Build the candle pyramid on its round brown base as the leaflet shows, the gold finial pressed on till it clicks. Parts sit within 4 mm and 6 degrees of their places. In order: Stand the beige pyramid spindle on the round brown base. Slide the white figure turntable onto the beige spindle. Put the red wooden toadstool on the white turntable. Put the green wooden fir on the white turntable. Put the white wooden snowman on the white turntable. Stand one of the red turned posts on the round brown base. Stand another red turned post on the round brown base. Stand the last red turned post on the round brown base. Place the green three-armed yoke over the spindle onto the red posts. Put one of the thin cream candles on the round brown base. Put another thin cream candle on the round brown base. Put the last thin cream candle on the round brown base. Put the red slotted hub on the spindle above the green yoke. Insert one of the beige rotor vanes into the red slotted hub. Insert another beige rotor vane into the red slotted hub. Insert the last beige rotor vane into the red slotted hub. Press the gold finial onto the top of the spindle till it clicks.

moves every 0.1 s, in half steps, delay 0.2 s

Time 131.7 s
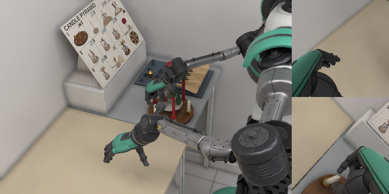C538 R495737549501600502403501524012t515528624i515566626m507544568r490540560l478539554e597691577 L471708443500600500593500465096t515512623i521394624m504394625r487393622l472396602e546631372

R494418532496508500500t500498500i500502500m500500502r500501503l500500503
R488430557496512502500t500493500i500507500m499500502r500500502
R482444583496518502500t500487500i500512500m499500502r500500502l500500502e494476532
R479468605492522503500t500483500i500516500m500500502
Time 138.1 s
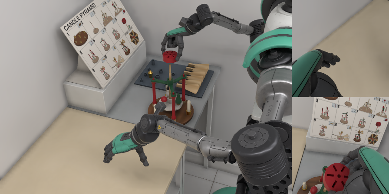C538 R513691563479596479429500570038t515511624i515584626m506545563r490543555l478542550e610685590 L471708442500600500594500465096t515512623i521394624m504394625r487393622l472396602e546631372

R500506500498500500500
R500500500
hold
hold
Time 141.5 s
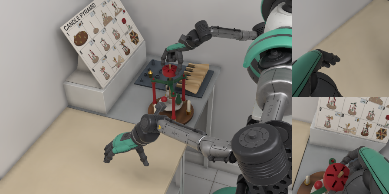C538 R513707562480596480428500569039t515511624i515584626m506545563r490543555l478542550e615686588 L471708443500600500593500465096t515512623i521394624m504394625r487393622l472396602e546631372

Rt500499500i500502500
Rt500498500i500502500
R500496498t500497500i500503500
R500484500t500492500i500507500m500499504r500498504l500498503
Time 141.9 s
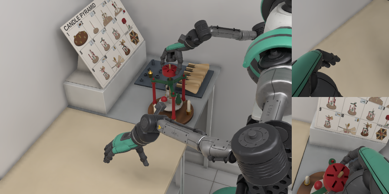C538 R512707562480596480428500569042t515509624i515587626m506545563r490543555l478542550e615686588 L471708443500600500593500465096t515512623i521394624m504394625r487393622l472396602e546631372

R500472502500498500500t500503500i500498500m500499511r500497511l501497509
R502466506502490498500t500510500i500490500
R505468512504480498500i500490500m500500507
R508484527506462498500t500510500i500490500
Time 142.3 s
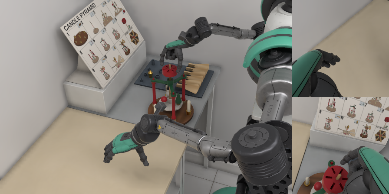C538 R512702563481596479425500567040t515509625i515586626m506543572r490540564l479539558e613685590 L471708443500600500593500465096t515512623i521394624m504394625r487393622l472396602e546631372

R514500537508446497500t500509500i500488500
R517508545508434497500t500509500i500488500
R517512549508428497500t500509500i500488500
R517518549510428497500t500508500i500493500
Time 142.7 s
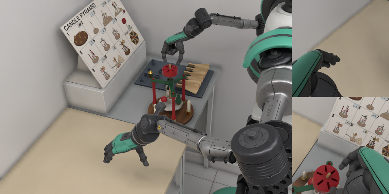C538 R515700570492598480406499534021t515522625i515572626m506544574r490540566l479539559e621675599 L471708443500600500593500465096t515512623i521394624m504394625r487393622l472396602e546631372

R517528549510428499500t500504500i500495500
R517542549510428503500t500500499i500497499
R517558549510428503500t500502500i500499500
R519580549510428505500
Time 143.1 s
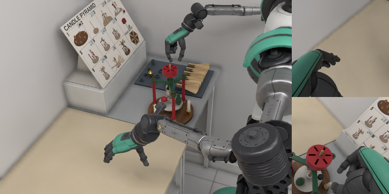C538 R519707581502599486402500480011t515528624i515564626m506544574r490540566l479539559e625665606 L471708443500600500594500465096t515512623i521394624m504394625r487393622l472396602e546631372

R519598547510428507500
R521610547510428507500
R521610547510430507500
R519604543510434507500
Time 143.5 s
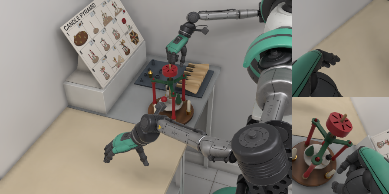C538 R524727591504600495426499432009t515530625i515564626m506544574r490540566l479539559e620670603 L471708443500600500594500465096t515512623i521394624m504394625r487393622l472396602e546631372

R516590537508444507500
R509564523506464504500
R503540510
R502520502502496500500
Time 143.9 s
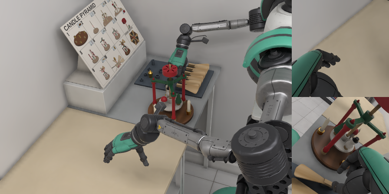C538 R527748599501600500459500409009t515530625i515564626m506544574r490540566l479539559e610675599 L471708443500600500593500465096t515512623i521394624m504394625r487393622l472396602e546631372

hold
hold
hold
R500510500502500502500
R500518500502500504500
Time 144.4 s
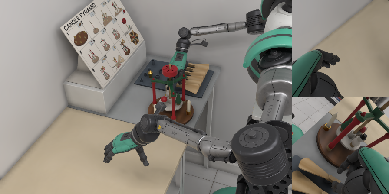C538 R528749599501600500460501408009t515530625i515564626m506544574r490540566l479539559e608676598 L471708443500600500594500465096t515512623i521394624m504394625r487393622l472396602e546631372

R500522498502500504500
R500520498t500503500i500496500
R500514500t501505499i501494499r500500499
R500508502t500502500i500496500r501500500
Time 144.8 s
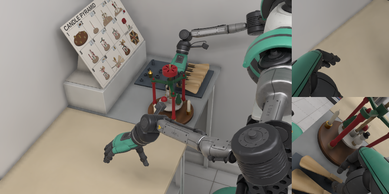C538 R528753599499600501460501408009t515530625i515564626m506544574r490540566l479539559e608678597 L471708443500600500593500465096t515512623i521394624m504394625r487393622l472396602e546631372

R500506500t500505500i501494500
R500504500
Rt500505500i501493500
Rt500502499i500495498r499500500
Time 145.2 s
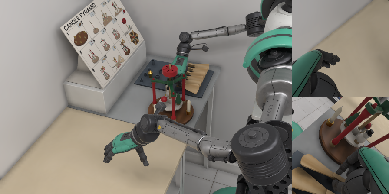C538 R528755599499600502460501408001t515535625i516558626m506544574r491540566l479539559e608678596 L471708443500600500593500465096t515512623i521394624m504394625r487393622l472396602e546631372

Rt501507497i502489496m500500498r499500498l500500499
Rt501513495i502485494m500500497r500500497l500500497
R500500500t502515495i503485494m500500497r500500497l501500497
Ri503484494m500500497r500500497
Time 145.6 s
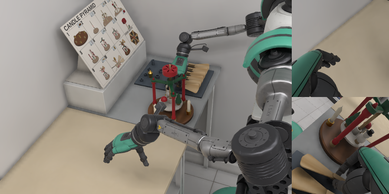C538 R528755599499600502460501408000t515536624i516556626m506544573r490540565l479539559e608678596 L471708443500600500594500465096t515512623i521394624m504394625r487393622l472396602e546631372

R500496500m500500497r500500497l501501498
R502486500i502485494m500500497l500500498
R502472500m500500497r500500497l500500498
R502448498m500500497l500500498
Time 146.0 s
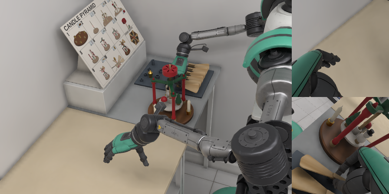C538 R528755599499600502460501408000t515536624i517556626m506544569r490540562l479540556e608678597 L471708443500600500594500465096t515512623i521394624m504394625r487393622l472396602e546631372

R500428496
R499418490500496500500m500500497r500501497l500501498
R497414482498492500500
R494406468498486498500
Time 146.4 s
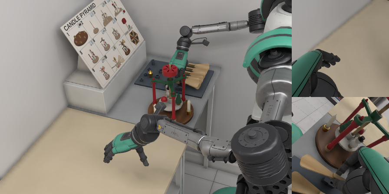C538 R527742598498600502461501408000t515536624i516556626m506544566r490540559l479540553e612674601 L471708443500600500593500465096t515512623i521394624m504394625r487393622l472396602e546631372

R491398457498482498500m500501498r499501499l500501499
R491396449500480498500
R490398441500476498500
R487402431498472498500r500502499e458484505
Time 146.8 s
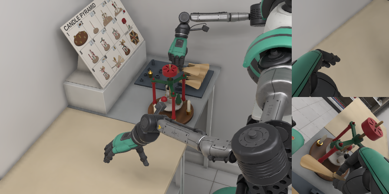C538 R526721591498600501471501404000t515536624i516556626m506545564r490541557l478541552e611669604 L471708443500600500594500465096t515512623i521394624m504394625r487393622l472396602e546631372

R485410423498468498500
R485426421498466498500
R485442423498468498500
R488462439500476498500
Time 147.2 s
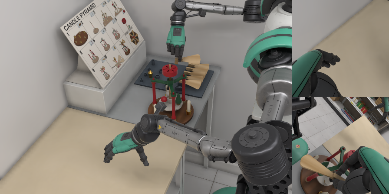C538 R523701575499600501493501400000t515536624i516556626m506545563r490543556l478542551e601667603 L471708443500600500594500465096t515512623i521394624m504394625r487393622l472396602e546631372

R493480457500484500500
R497502478500490500500
R501516492
R500514498
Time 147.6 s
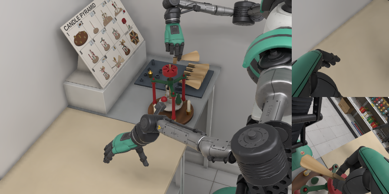C538 R520694563499600501509501400000t515536624i516556626m506545563r490543556l478542551e593667600 L471708443500600500593500465096t515512623i521394624m504394625r487393622l472396602e546631372

R500506500498500500500
hold
hold
R500500500
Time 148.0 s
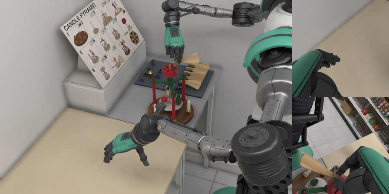C538 R521696563500600500510501401000t515536624i516556626m506545563r490543556l478542551e593668600 L471708443500600500593500465096t515512623i521394624m504394625r487393622l472396602e546631372

R500504498498506502500
R498508498498510502500
R498508498
R500510500
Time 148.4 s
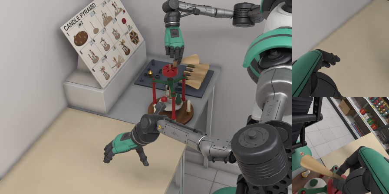C538 R520697562499600500507500400000t515536624i516556626m506545563r490543556l478542551e594669600 L471708443500600500593500465096t515512623i521394624m504394625r487393622l472396602e546631372

R500512500
R500512500
R500510500
R500510500500498500500
